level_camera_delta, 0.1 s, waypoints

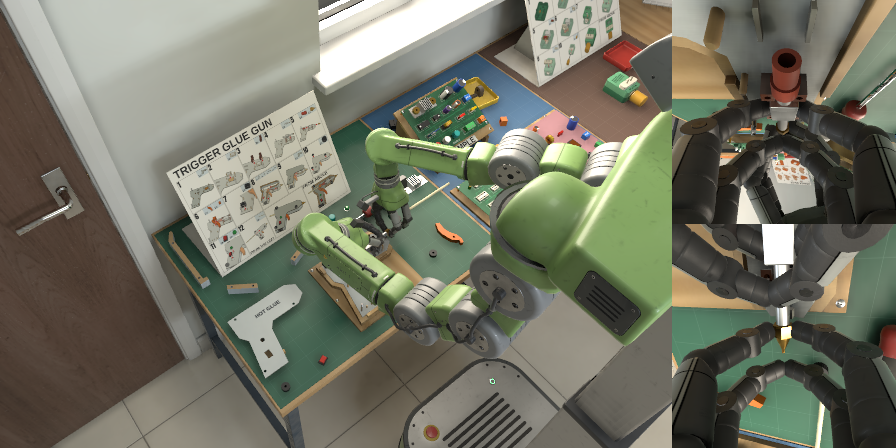R 139 1220 869, 15 97 -19, -59 24 77, 10, tips 18 -13 146, 18 12 146, -18 6 144, -18 -5 144. L 86 1213 826, 55 71 44, -61 -1 79, 13, tips 18 14 145, 18 -15 145, -18 -5 145, -18 4 145. Base. Camera 2009, 0 81 58, 100 0 0

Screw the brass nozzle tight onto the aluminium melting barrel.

R499501500512500510490t500501499i500498499m500498499r500502499 L502506498499501498487t500473484i499541474m500538471r500462470 B500500500
